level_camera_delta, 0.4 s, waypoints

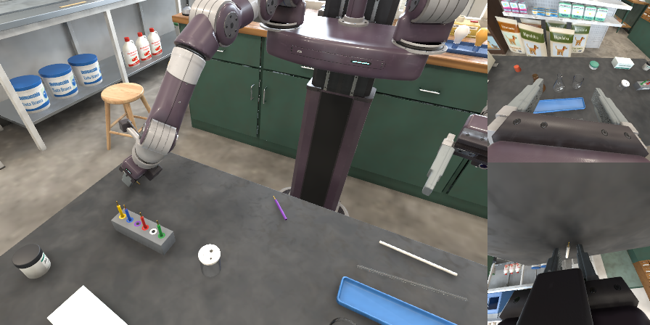R -290 524 558, -52 80 31, -50 1 -86, 32. L 317 293 266, -54 49 -68, -77 4 64, 94. Camera 542, 1 65 76, 100 -1 0

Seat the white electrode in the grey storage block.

R500500500500500500468 L500500500501500500500
